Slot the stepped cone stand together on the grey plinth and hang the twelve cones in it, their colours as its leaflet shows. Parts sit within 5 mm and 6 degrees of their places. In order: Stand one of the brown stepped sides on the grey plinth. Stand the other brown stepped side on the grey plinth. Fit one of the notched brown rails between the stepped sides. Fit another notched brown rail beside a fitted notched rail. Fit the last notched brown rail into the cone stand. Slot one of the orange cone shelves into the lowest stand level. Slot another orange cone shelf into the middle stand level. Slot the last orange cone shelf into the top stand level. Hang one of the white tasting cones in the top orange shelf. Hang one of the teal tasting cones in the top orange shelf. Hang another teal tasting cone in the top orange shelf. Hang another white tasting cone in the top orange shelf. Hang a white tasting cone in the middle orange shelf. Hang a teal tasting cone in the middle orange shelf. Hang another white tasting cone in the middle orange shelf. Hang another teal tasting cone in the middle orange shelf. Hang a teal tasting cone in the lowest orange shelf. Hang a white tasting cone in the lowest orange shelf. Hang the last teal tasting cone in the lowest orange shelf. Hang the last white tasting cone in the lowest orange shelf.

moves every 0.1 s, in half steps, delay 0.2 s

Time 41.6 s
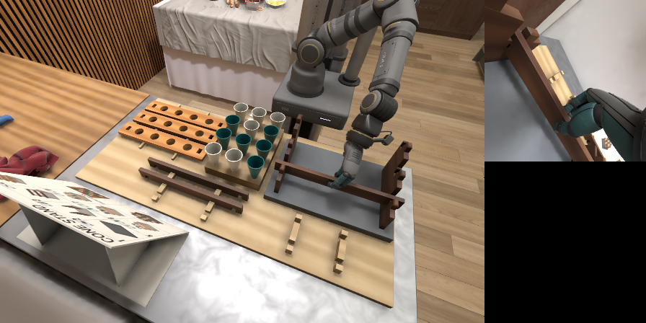C550 R562639349474596507467498406007t512530605i518550606m503550606e599558439

R497514499
hold
R497502499
hold
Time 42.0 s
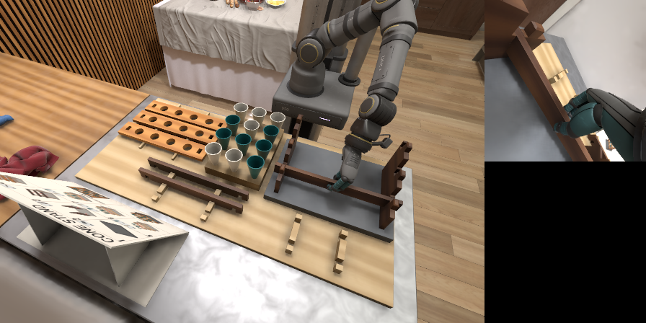C550 R562641349475596508468499405007t512529605i518550606m503549606e599559438

hold
Rt501504499i500496499m500496498
R497500499t500501500i500500501m500499500
R497498499t500499500i500501500m500501500
Ri500502499m500502500
Rt500499499i500503499m500503500
R498494501t500498500i500503500m500503500
R498474501t500492499i500508500m500508500
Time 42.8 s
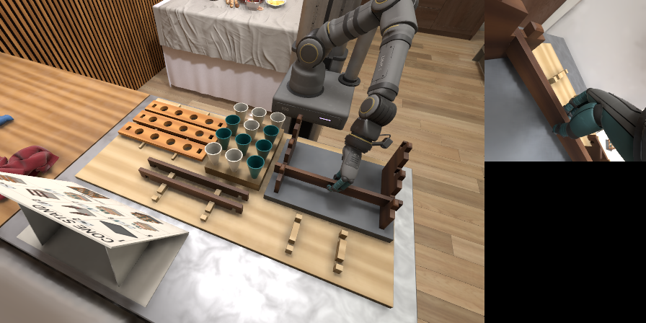C550 R562641349475596508468500405011t512527606i518551605m502551606e598559438

R494448500i500506500
R478422499499500498500t501495499i500504500m501505500
R453412500499502496500
R419432500498502494500
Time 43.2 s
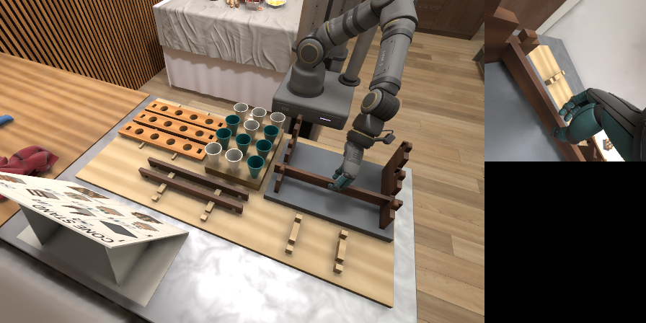C550 R561634349475596508468499405025t512520605i518558605m503558606e597556440

R390462503499502492500t500501500
R373488503499502492500
R367500503497502491500
R367502503497502491500
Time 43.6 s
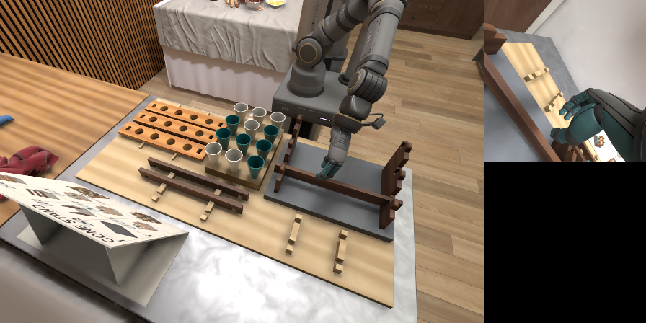C550 R545625349479597508467500406025t513521604i518558606m503558606e585549440

R368504502497502491500
R368504502497502491500
R367504503497502491500
R364504502495502491500
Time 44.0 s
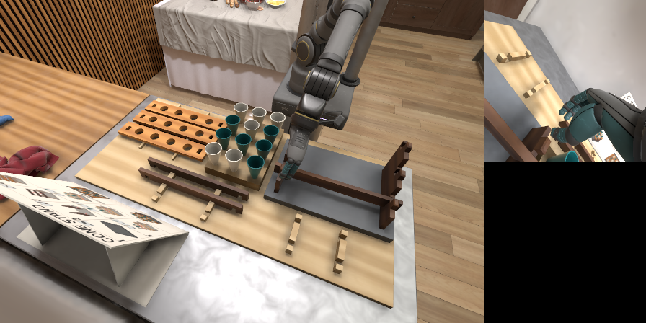C550 R523626350485599506466500406025t513521604i518558606m503558606e569547436

R365504504497502491500
R367506503497502491500e421526472
R367506503497502491500
R367506503495502491500
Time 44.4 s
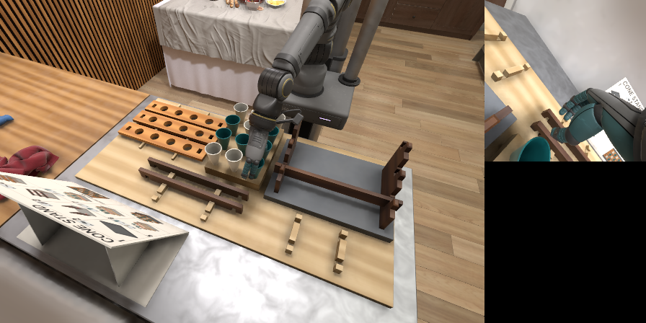C550 R500627350490599504465500406025t513521604i518558606m503558606e554550431

R367506503495502491500
R367510505497502491500
R373518503497502491500
R388542503497502493500
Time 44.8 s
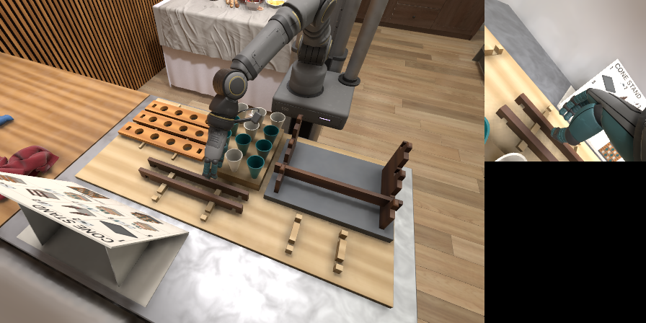C550 R477628350496600502464500407025t513521604i518558606m503558606e539558427

R412564503496502495500
R445572501
R472562500
R491538499
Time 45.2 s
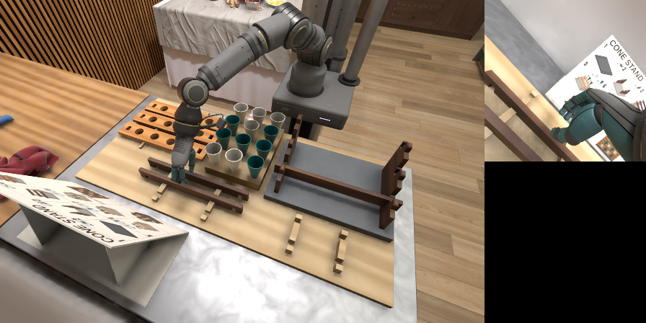C550 R460637351500600501463501407025t513521604i518558606m503558606e526571424

hold
hold
hold
hold
